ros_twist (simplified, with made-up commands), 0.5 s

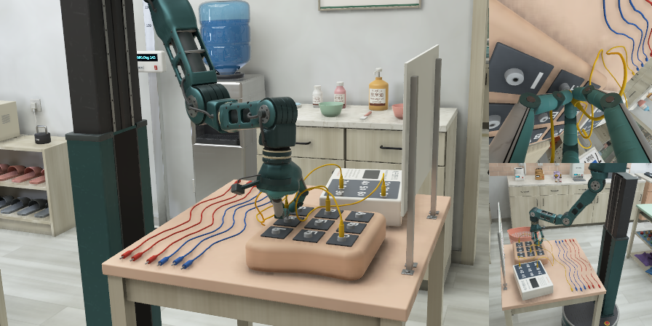R 448 -161 101, -8 57 -82, -8 81 58, 4, tips 0 -6 149, 10 6 152, -12 7 151. Base. Camera 912 -1449 552, -39 89 -24, 92 39 -4

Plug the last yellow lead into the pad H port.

twist: {linear: {x: 0.000, y: 0.000, z: 0.000}, angular: {x: 0.00, y: 0.00, z: 0.00}}
gripper: {position: 0.011}
thumb: {thumb_x: 0.000, thumb_y: -0.013, thumb_z: 0.004}
index: {index_x: 0.032, index_y: 0.015, index_z: 0.014}
middle: {middle_x: -0.031, middle_y: 0.014, middle_z: 0.012}
cmd_vel: {linear: {x: 0.000, y: 0.000}, angular: {z: 0.000}}
